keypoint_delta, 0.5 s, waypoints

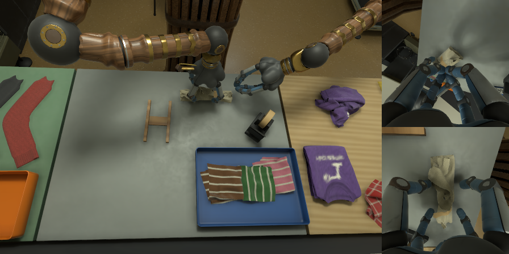R 109 755 478, 1 100 0, 71 -1 70, 99, tips 0 -59 178, 59 0 179, 0 60 179, -59 0 179. L 252 712 481, -71 70 1, 70 71 -13, 4, tips 0 12 177, 12 0 177, 0 -11 177, -13 0 177. Base. Camera 800, 6 93 37, 100 -7 0

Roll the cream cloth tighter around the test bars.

R500500500497500497503500503t500500500i500500500m500500500r500500500 L465521502488490500485481494t500502502i502500502m500498502r499500502 B500500500
